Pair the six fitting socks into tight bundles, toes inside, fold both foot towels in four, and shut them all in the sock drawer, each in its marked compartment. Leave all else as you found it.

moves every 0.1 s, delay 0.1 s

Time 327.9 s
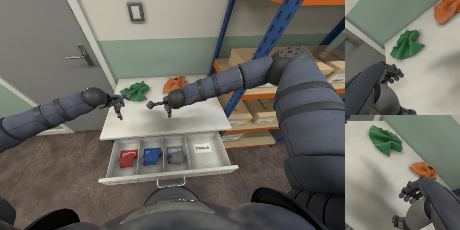C552 R495624352500600500474500596040t515520624i521574625m504575626r488575622l472577609e575541321 L433619348500600500520500402076t515499624i521407625m504407625r487407622l472406607e376569272 E495552

hold
hold
B504500503
B514500510
B529500520
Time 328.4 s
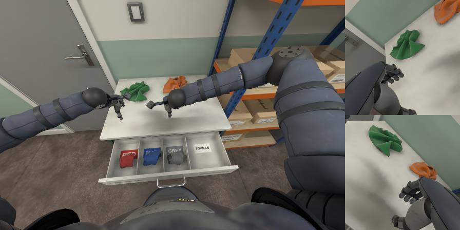C552 R495624352500600501474499596040t515520624i521574625m504575626r488575622l472577609e574542324 L433619349500600500520500402076t515499624i521407625m504407625r487407622l472406607e375569273 E495552

R498502504 B542501529
B551502536
L498502502 B556502538
B556502537
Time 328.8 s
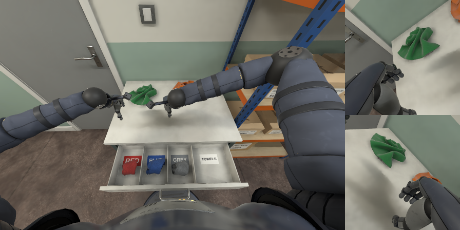C552 R495624352500600500474500596040t515520624i521574625m504575626r488575622l472577609e573541325 L433619348500600500520500402076t515499624i521407625m504407625r487407622l472406607e374569273 E495552

B551502534
B541501528
L500499499 B528501518
R502498497 L502498498 B514500509
